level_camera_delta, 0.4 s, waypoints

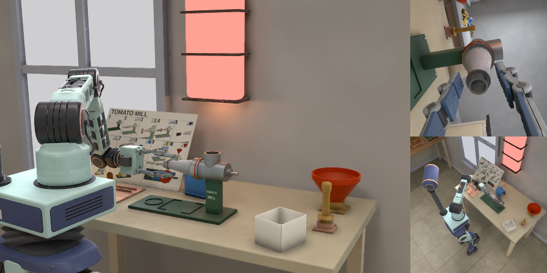R -127 427 1647, 88 0 -47, 4 -100 9, 51. Base. Camera 573, 0 20 98, 100 1 0

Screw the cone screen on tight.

R500500500500500500452 B500500500
